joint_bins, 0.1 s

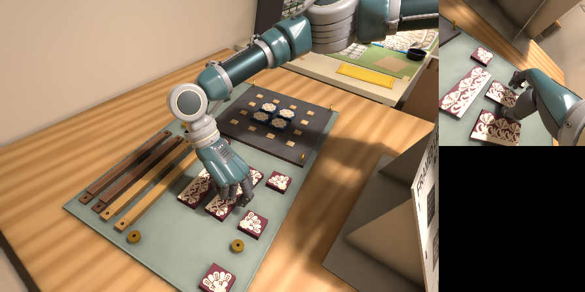R joints 75 11 -103 56 117 -87 -122, 505 13 42, 3 -1 -100, -96 28 -3, 52, tips 15 13 124, 24 80 125, 7 81 126, -10 40 66, -22 39 60. Torso joints 695. Base. Camera 407 396 522, 23 -71 -66, -94 -34 3

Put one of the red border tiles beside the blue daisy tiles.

126 127 128 125 127 129 126 137 128 128 128 128 128 128 128 128 128 128 128 128 128 128 128 128 128 128 128
